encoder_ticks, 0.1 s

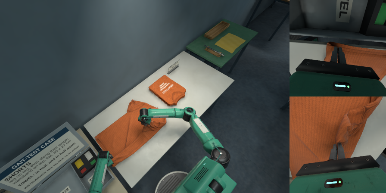R joints 75 26 -74 80 -105 96 117, 675 -131 904, -1 0 -100, -91 -41 1, 4. L joints 91 46 -109 89 -89 72 128, 643 304 855, 1 1 -100, 100 -7 1, 4. Torso joints 616. Base. Camera 195 235 2240, 44 -35 -82, -67 -74 -4
2896,2341,1202,2955,852,3144,3378,4,3088,2571,813,3055,1033,2870,3507,4,616,0,0,2048

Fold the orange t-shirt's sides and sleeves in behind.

2889,2325,1193,2912,842,3125,3335,6,3083,2566,813,3043,1032,2866,3502,0,616,0,0,2048
